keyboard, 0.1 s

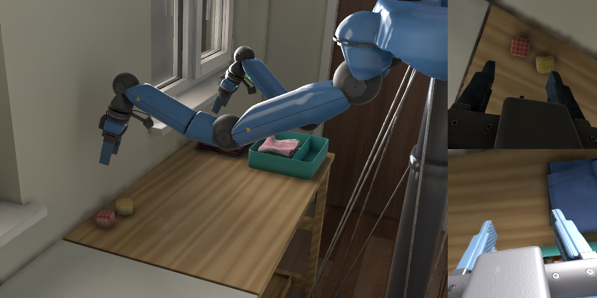R 11 632 1933, -37 91 17, 34 -3 94, 77. L -312 635 1437, -26 97 3, 11 0 99, 71. Base. Camera 875, 2 39 92, 100 -4 0

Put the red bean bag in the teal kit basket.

R> f8 L> f9
